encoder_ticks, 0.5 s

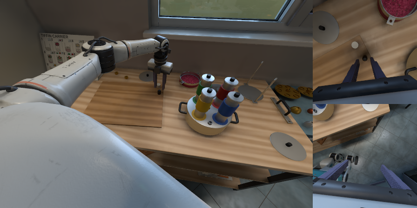R joints 18 108 8 132 -59 97 -138, 269 -349 305, 0 0 -100, 0 -100 0, 128. L joints 82 34 -92 44 -90 81 22, 609 369 72, -1 0 -100, 22 -98 0, 42. Torso joints 371. Base. Head 36 49. Camera 133 46 557, 53 39 -75, 59 -81 0
2255,3277,2139,3547,1375,3156,480,128,2982,2436,1006,2545,1021,2973,2302,42,371,0,0,2048,2458,2602

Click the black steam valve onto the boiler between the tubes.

2256,3277,2138,3547,1375,3156,480,128,2950,2419,1005,2514,1020,2942,2290,42,371,0,0,2048,2458,2602
